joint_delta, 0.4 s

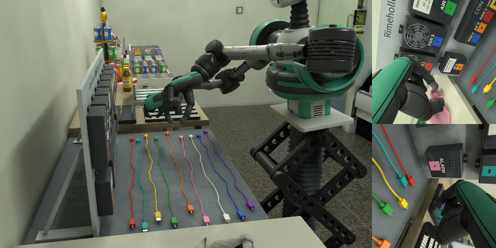R joints 36 43 -42 109 -2 -92 23, 529 -314 871, 0 -66 -75, 100 0 0, 9, tips 16 28 123, 16 61 124, 6 44 74, -10 40 66, -21 39 59. L joints 121 61 -112 127 48 -80 50, 504 247 1033, 17 49 -86, -98 20 -8, 9, tips 16 -28 123, 16 -61 124, 6 -44 74, -10 -40 66, -21 -39 59. Torso joints 257. Base. Camera 626 1168 1336, -15 -93 -32, -99 16 -1

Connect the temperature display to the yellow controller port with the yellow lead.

R515471463421446534499504t499498501i499506502m500500500r500500500l500500500 L419470424464334513519504t499502501i499494502m500500501r500500500l500500500 B500500500
